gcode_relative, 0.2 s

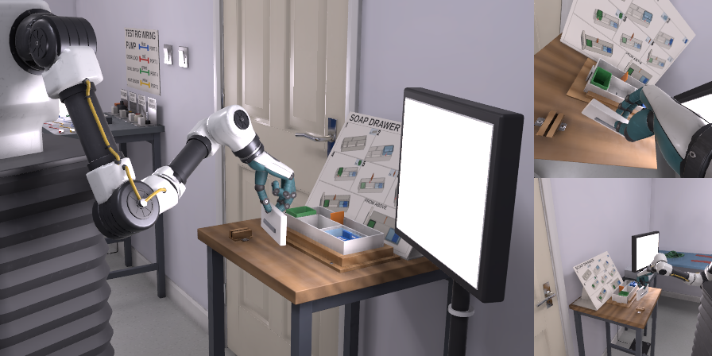R 404 -375 104, 0 0 -100, 84 -54 0, 8, tips 15 34 124, 24 58 125, 7 58 125, -10 40 61, -21 39 55. Base. Camera -758 -1321 543, 75 62 -24, 64 -77 0

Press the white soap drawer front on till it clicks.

G91 G1 X28.1 Y8.5 Z25.3 A0.1 B-0.1 C-13.8 S0.0
M100 (ring) 0.1 0.0 -1.7
